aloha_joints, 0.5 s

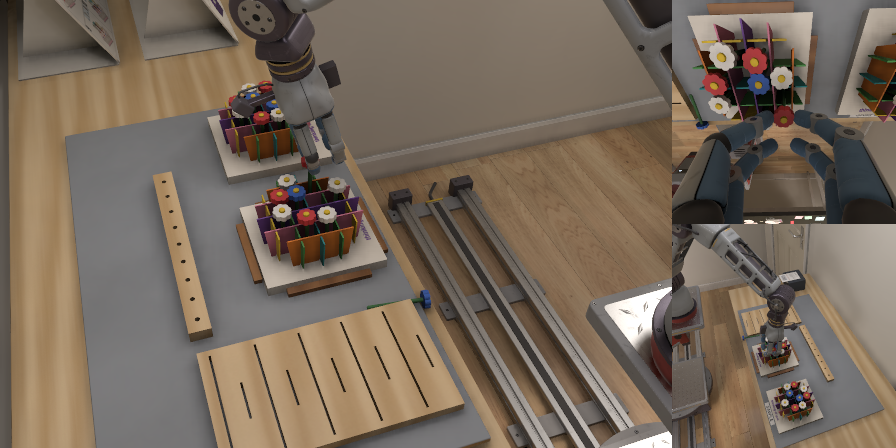R joints 46 37 92 -12 61 50, 625 -437 135, -24 0 -97, 0 -100 0, 20, tips 18 -18 147, 18 18 147, -18 15 147, -18 -16 147. Torso joints 438. Base. Camera 862 333 777, -23 -68 -70, -95 32 0
[0.810, 0.638, 1.611, -0.201, 1.066, 0.874, 0.16, 0.018, -0.018, 0.147, 0.018, 0.018, 0.147, -0.018, 0.015, 0.147, -0.018, -0.016, 0.147, 0.438, 0.000, 0.000, 0.000]

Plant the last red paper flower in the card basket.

[0.811, 0.662, 1.628, -0.207, 1.025, 0.883, 0.13, 0.018, -0.017, 0.146, 0.018, 0.017, 0.146, -0.018, 0.015, 0.146, -0.018, -0.016, 0.147, 0.438, 0.000, 0.000, 0.000]
